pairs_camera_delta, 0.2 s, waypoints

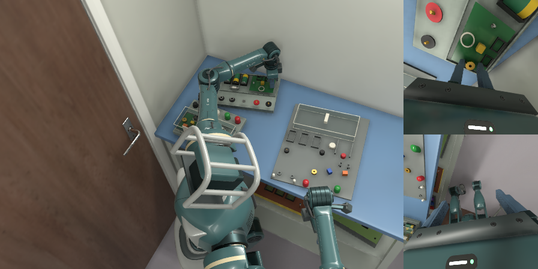R 366 289 1397, 15 53 84, 15 82 -55, 110. L 321 -238 1973, 15 53 84, -1 -84 54, 29. Base. Camera 2477, -15 -53 -84

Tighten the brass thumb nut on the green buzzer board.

R: position x=+0 y=+0 z=+0 | L: position x=+0 y=+0 z=+0 rotation rx=+0.0 ry=+0.2 rz=+0.3 grip=-13 | base forward=+0 left=+0 turn_left=+0.0
